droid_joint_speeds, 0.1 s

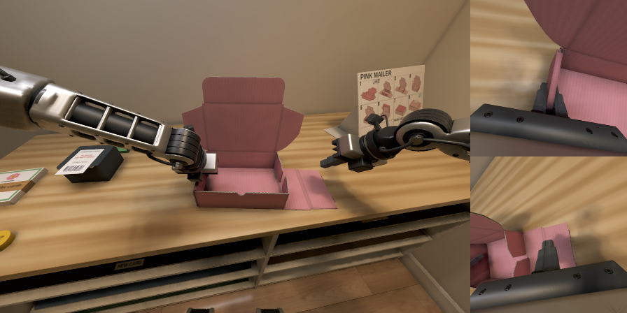R joints 116 74 -123 117 -93 46 48, 468 -269 85, 47 31 -83, 0 -94 -35, 0. L joints 110 28 -125 115 -118 58 96, 479 101 35, 50 -1 -87, -2 -100 0, 9. Torso joints 319. Base. Head 0 40. Camera 125 0 402, 76 0 -64, 0 -100 0

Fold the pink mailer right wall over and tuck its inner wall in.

[-0.39, 0.07, 0.09, -0.80, 1.10, -0.07, -1.33, 1.00, 0.00, 0.00, 0.00, 0.00, 0.00, 0.00, 0.00, 0.94, 0.000, 0.000, 0.000, 0.00, 0.00, 0.00]
